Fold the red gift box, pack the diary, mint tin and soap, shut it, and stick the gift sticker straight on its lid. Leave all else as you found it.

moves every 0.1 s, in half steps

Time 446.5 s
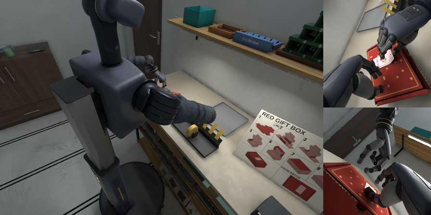C542 R513678480525569568504429570013t515527625i515567625m507544575r490540566l478539559e562634385 L502674498490599502403490522020t515471624i524436625m506436625r490460566l479461559e406623493

hold
hold
hold
L523508493
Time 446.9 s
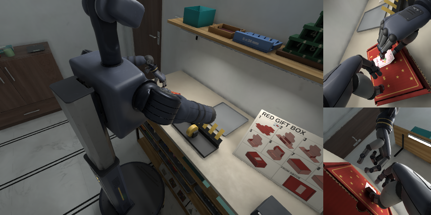C542 R513678480525569568504429570013t515527624i515567625m507544575r490540566l478539559e562634385 L502674498490599502403490522020t515471624i524436625m506436625r490460566l479461559e406623493

L545516487
Rt500500501 L556520482
L551520478
L537516478
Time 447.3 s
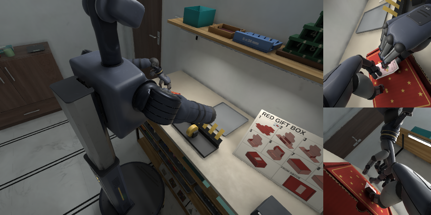C542 R513678480525569568504429570013t515527625i515567625m507544575r490540566l478539559e562634385 L513678494490599502403490522020t515471624i524436625m506436625r490460566l479461559e416627492

L520512483
L508512489
L501514494
L499512496
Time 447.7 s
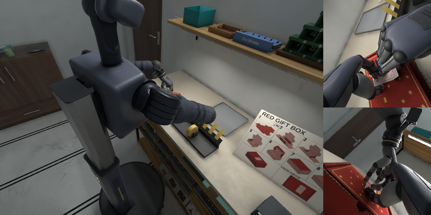C542 R513678480525569568504429570013t515527625i515567625m507544575r490540566l478539559e562634385 L515680492490599502403490522020t515471624i524436625m506436625r490460566l479461559e418629491

L498512498
hold
hold
Li500498501
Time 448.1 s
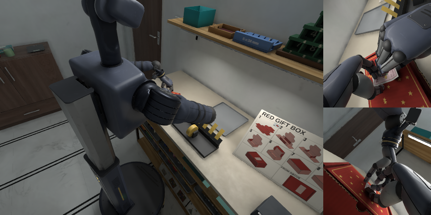C542 R513678480525569568504429570013t515527625i515567625m507544575r490540566l478539559e562634385 L516681492491600503403491522019t515471624i523437625m506436625r490460566l479461559e418629491

Rt500500499 Li501497501
hold
Rt499500499 Li501496502
hold
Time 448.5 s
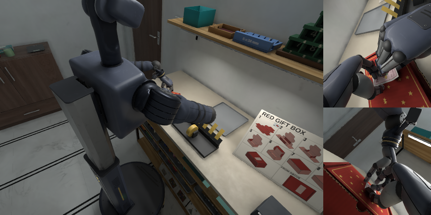C542 R513678480525569568504429570014t515527624i515567625m507544575r490540566l478539559e562634385 L516681492491600502403491522019t515471625i524438625m506436625r490460566l479461559e418629491

R497500496
R497500492 Li501495501
R497500490
R494500487 Li501494501
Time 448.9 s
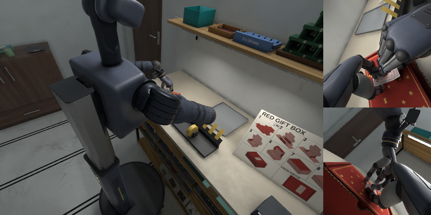C542 R513678479525569568504429570014t515526624i515567625m507544575r490540566l478539559e562635384 L516681492491600502403491522019t515471625i524438625m506436625r490460566l479461559e418629491

R494498485t500501500
R494498485e504498499 Li500493502
R496500486e504496499 Le500496502
R496500488
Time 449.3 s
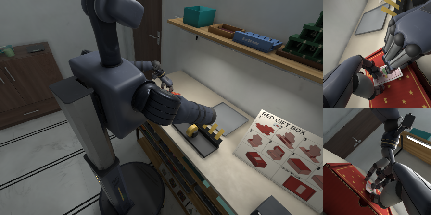C542 R511678476525569568504429570013t515527624i515567625m507544575r490540566l478539559e562635384 L515680491491600502403491522019t515471625i523437625m506436625r490460566l479461559e418629492

R499500494 Li501493502
R500500498 L498512500
hold
Li501492502
hold
Li502491502
R502500502
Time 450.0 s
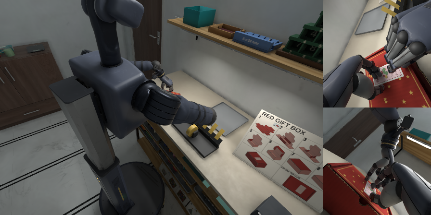C542 R511678475525569568504429570013t515527624i515567625m507544575r490540566l478539559e562635383 L515680492491600502403491522019t515471625i523437625m506436625r490460566l479461559e418629492

R503500504
Li502490502
R502502502
hold
Li501490502
R499490490 L498510500i501489502
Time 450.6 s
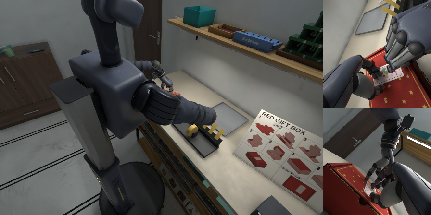C542 R511678475525569568504429570013t515527624i515567625m507544575r490540566l478539559e562635383 L515680492491600502403491522019t515471625i524437625m506436625r490460566l479461559e418629492

R496470470 L498506500
R497454454 L498500498i502489502
R506444443e532478473 L499494496
R513440437e538472468 L496492486
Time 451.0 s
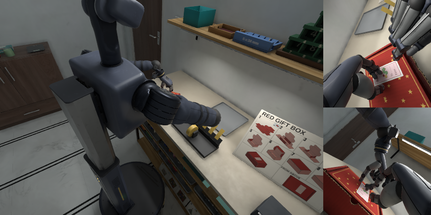C542 R511669467525569568504429570013t515527624i515567625m507544575r490540566l478539559e567633379 L515680491491600502403490522024t515471625i525428627m506436625r490460566l479461559e418628492

R515440437e537472464 L490492473i500501500
R511454450 L482496462i499508499
R504478475 L482502458i499509498
R499496496 L483508464
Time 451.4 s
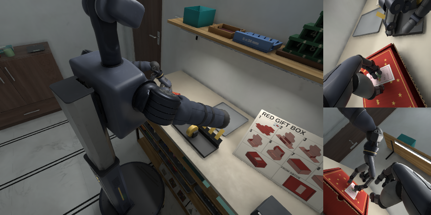C542 R513659456525569568504429570013t515527624i515567625m507544575r490540566l478539559e573628373 L512679484490599503403490522021t515471625i524433626m506436625r490460566l479461559e415629491

L489512477
L494514489
L499514494
L502510498
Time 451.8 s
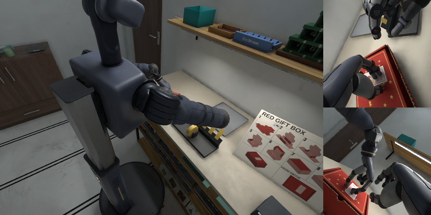C542 R513660457525569568504429570013t515527624i515567625m507544575r490540566l478539559e572629373 L511681481491600503403490522019t515471625i524436625m506437625r490460566l479461559e413630491

L500510498i500499501
R500500500
Li500498501m500498501
Li500497501
Li500496501m500497501
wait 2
L498506502i501495502m501497502
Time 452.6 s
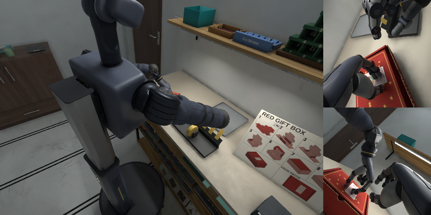C542 R513659457525569568504429570013t515527624i515567625m507544575r490540566l478539559e572629373 L511681481491600503403491522019t515471625i523438625m506437625r490460566l479461559e413630490

L499504506
L504504516m501497502
L510504525i501495501
L511506531
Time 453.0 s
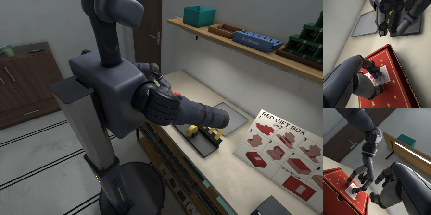C542 R513659456525569568504429570013t515527624i515567625m507544575r490540566l478539559e572629373 L512681484491600502403491522021t515471625i524435626m507435626r490460566l479461559e414630491

L511506533
L511506535i500497500
L511506535i499498500m499498500
L511506535
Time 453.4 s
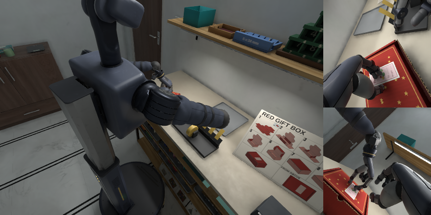C542 R513659456525569568504429570013t515527624i515567625m507544575r490540566l478539559e572629373 L515681490491600502403491522021t515471625i524434626m506435626r490460566l479461559e417629491

L511504531
L507504519i500499500
hold
Li501500500
Li500501500
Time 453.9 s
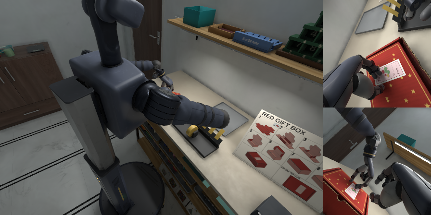C542 R513659457525569568504429570013t515527624i515567625m507544575r490540566l478539559e572629373 L516681493491600502403490522021t515471625i524434626m506435625r490460566l479461559e419629492

R502500500t501495500i500505500 Lt500505500i500496500m500494501
R506492499t501487500i500513500 L500498502t500513500i500486499m500484500
R510484497t500479500i499520500 L498486502t500521500i500477499m500473499
R514478496t500482500i500517500 L488460504t500520500i499474499m500471499
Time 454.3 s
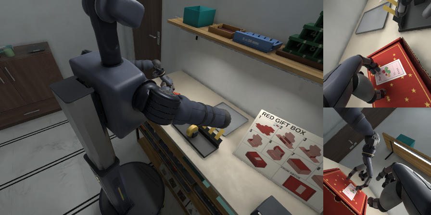C542 R514658456525569568504429570031t515516624i515579626m507544575r490540566l478539559e573628372 L516680493490600502403490522047t515482625i524421625m506420625r490460566l479461559e419628492

R513478494 L475434506500500498500i500488500m500487499
R513478494 L447424512497500490500i500498500m500499500
R511478494e513480494 L423428515495500482500m500505501
R509478495 L408434520494500475500i500502501m500504501
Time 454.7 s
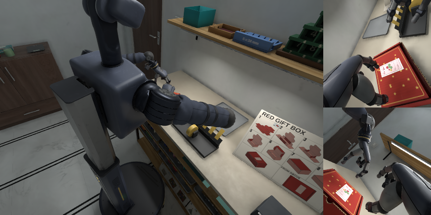C542 R517653455525569568504429570047t515504624i515589626m507544575r490540566l478539559e576624370 L506665496497600501402497522072t514496625i524410625m506408625r490460566l479461559e406622494

R511480494 L402436521494500471500
R513480494 L400438521492500471500i500501500
R513480494 L408442518492500473500
L443464512495500482500
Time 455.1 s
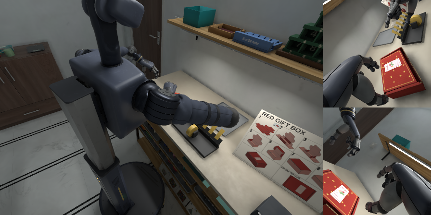C542 R520648454525569568504429570047t515504624i515589626m507544575r490540566l478539559e578621368 L485651500520598496404520521070t514496625i524411625m506410625r490460566l479461559e379610487

L479488505
R502500502
hold
hold
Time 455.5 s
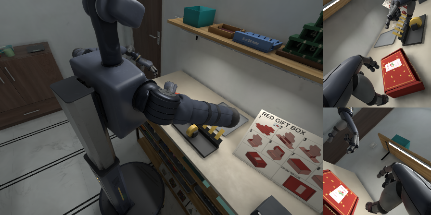C542 R520648454525569568504429570047t515504624i515589626m507544575r490540566l478539559e579620367 L484650500521598496405521521070t514496625i524411625m506410625r490460566l479461559e376608486

hold
R497498496
L498500500
R500500498
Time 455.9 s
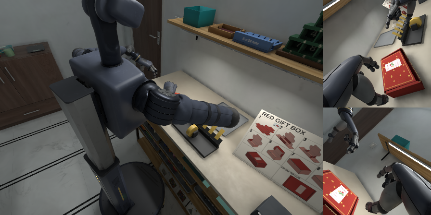C542 R520648454525569568504429570047t515504624i515589626m507544575r490540566l478539559e579620367 L483650500521598496405521521070t514496625i524411625m506410625r490460566l479461559e376608486

hold
hold
hold
hold
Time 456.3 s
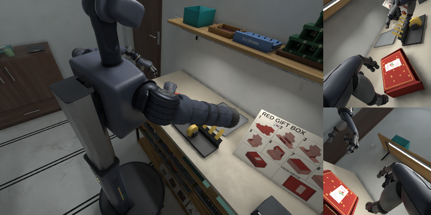C542 R520648453525569568504429570047t515504624i515589626m507544575r490540566l478539559e579621367 L483650500521598496405521521070t514496625i524411625m506410625r490460566l479461559e376608486

hold
hold
hold
hold
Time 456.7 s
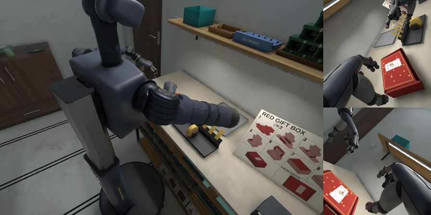C542 R520648453525569568504429570047t515504624i515589626m507544575r490540566l478539559e579621367 L483650500521598496405521521070t514496625i524411625m506410625r490460566l479461559e376608486

done
